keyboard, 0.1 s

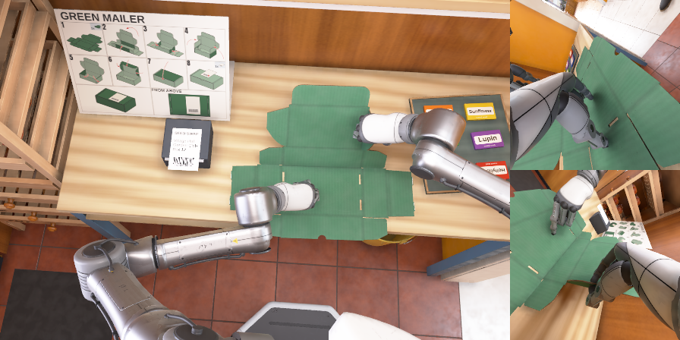R 271 1114 483, 2 91 42, -100 -1 6, 0, tips 17 33 123, 21 49 121, 7 49 67, -11 47 60. L 102 1232 365, 2 87 48, -100 2 1, 59, tips 10 1 134, 13 -101 136, 7 -47 79, -11 -44 70. Base. Camera 1246, 0 94 33, 100 1 0

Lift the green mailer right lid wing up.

R> thumb 0 -2 1 index 0 2 1
